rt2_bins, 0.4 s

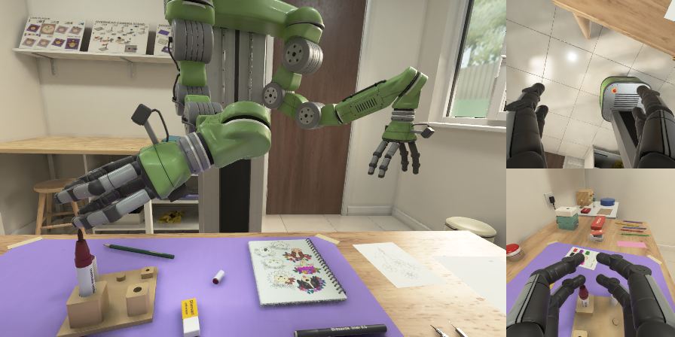R 532 -434 172, -4 -93 -38, -100 4 0, 16, tips 18 -16 147, 18 16 146, -18 16 147, -18 -16 147. L 399 349 133, 0 0 -100, 0 -100 0, 126, tips 18 74 147, 18 -74 147, -18 -74 147, -18 74 147. Base. Camera 914 -351 301, -89 39 -23, 40 92 3

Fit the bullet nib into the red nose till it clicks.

0 128 129 118 128 128 128 223 128 128 128 128 128 128 128 128 128 128 128 128 128 128 128 128 128 128 0 128 128 128 128 128 128 128 128 128 128 128 128 128 128 128
